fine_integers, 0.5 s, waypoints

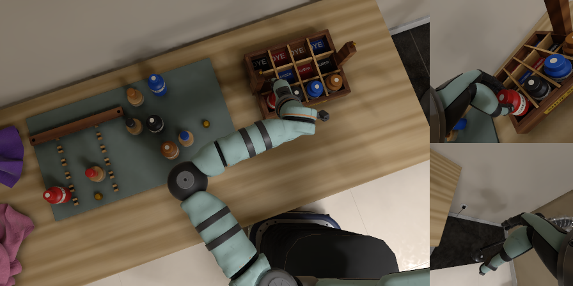R 419 -405 1052, 0 0 -100, 96 -30 0, 81, tips 13 -10 103, 18 89 104, 3 90 105. L 579 182 910, 2 1 -100, -96 -28 -2, 28, tips 13 -19 105, 18 -59 106, 4 -60 105. Base. Camera 315 356 1978, 12 0 -99, 1 -100 0
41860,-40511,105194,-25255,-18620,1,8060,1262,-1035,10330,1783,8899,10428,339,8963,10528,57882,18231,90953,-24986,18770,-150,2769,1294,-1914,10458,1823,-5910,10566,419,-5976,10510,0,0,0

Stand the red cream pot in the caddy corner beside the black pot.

41846,-40508,105205,-25252,-18618,-3,8060,1258,-1031,10331,1785,8896,10429,337,8961,10529,57906,18267,87407,-25028,18766,-176,1277,1399,-2266,10390,1721,-5601,10473,419,-5820,10442,16,-2,-2
